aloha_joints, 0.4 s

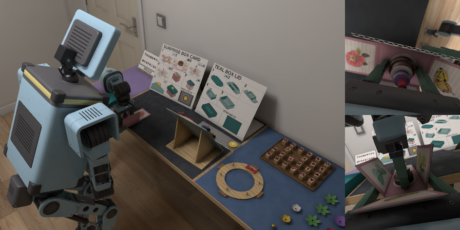R joints 25 2 -75 109 -89 -75 -106, 343 54 821, 100 -2 -2, -2 -100 -1, 110. L joints 108 23 -92 116 -102 89 3, 390 48 817, -2 0 -100, -100 1 2, 70. Torso joints 374. Base. Camera -290 -1166 1917, 51 60 -62, 75 -66 -3
[1.884, 0.406, -1.613, 2.026, -1.774, 1.546, 0.044, 0.63, 0.432, 0.035, -1.302, 1.896, -1.554, -1.315, -1.844, 1.00, 0.374, 0.000, 0.000, 0.000]

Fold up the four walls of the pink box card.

[1.875, 0.405, -1.628, 2.032, -1.805, 1.538, 0.055, 0.64, 0.501, 0.006, -1.228, 1.920, -1.435, -1.274, -1.931, 1.00, 0.374, 0.000, 0.000, 0.000]
